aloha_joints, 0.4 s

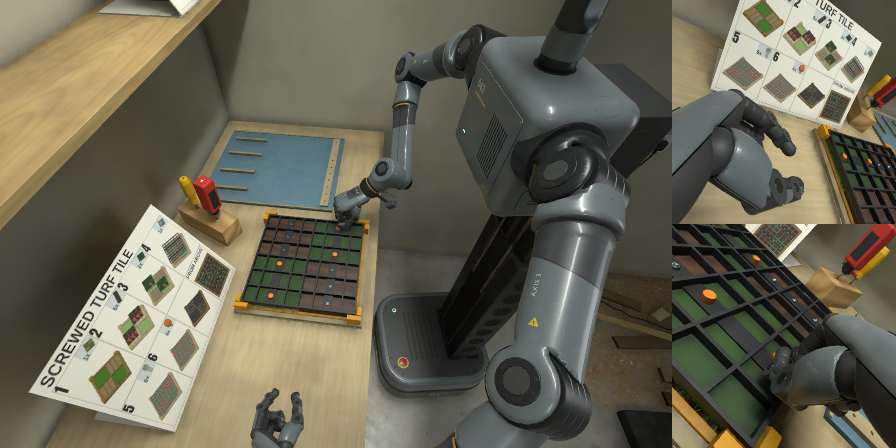R joints 22 60 -86 119 -23 -59 103, 391 -118 898, 12 5 -99, 99 9 13, 0, tips 37 67 98, 25 45 58, 6 40 65, -13 37 59. L joints 36 68 -83 48 10 67 134, 540 404 1011, -16 -90 -41, -98 10 17, 11, tips 17 -27 123, 25 -65 125, 6 -44 75, -13 -40 67. Torso joints 827. Base. Camera 447 561 1726, -3 -63 -77, -100 5 0
[0.624, 1.193, -1.442, 0.834, 0.167, 1.175, 2.334, 0.11, 0.017, -0.027, 0.123, 0.025, -0.065, 0.125, 0.006, -0.044, 0.075, -0.013, -0.040, 0.067, 0.385, 1.041, -1.504, 2.079, -0.404, -1.031, 1.791, 0.00, 0.037, 0.067, 0.098, 0.025, 0.045, 0.058, 0.006, 0.040, 0.065, -0.013, 0.037, 0.059, 0.827, 0.000, 0.000, 0.000]

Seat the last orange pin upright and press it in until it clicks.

[0.633, 1.177, -1.449, 0.808, 0.166, 1.185, 2.342, 0.11, 0.016, -0.026, 0.123, 0.025, -0.066, 0.125, 0.006, -0.044, 0.074, -0.013, -0.040, 0.067, 0.397, 1.024, -1.504, 2.062, -0.369, -1.037, 1.766, 0.00, 0.036, 0.059, 0.111, 0.025, 0.043, 0.058, 0.006, 0.040, 0.065, -0.013, 0.037, 0.060, 0.826, 0.000, 0.000, 0.000]
